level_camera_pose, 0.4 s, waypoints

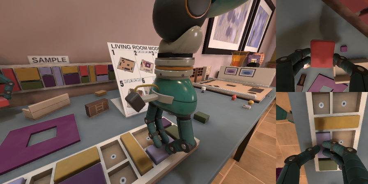R 59 176 165, 1 100 0, -52 1 85, 4, tips 0 -13 143, 12 8 143, -12 8 143. L -520 140 319, 0 100 1, 47 0 89, 52, tips 0 35 145, 12 -34 147, -12 -34 146. Base. Camera 225, 0 33 94, 100 0 0
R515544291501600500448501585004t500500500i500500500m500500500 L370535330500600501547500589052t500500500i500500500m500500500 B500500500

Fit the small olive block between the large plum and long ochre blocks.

R522532298501600501472500596057t500474502i500529503m500529503 L392531326501600500573499568037t500483497i500513498m500513498
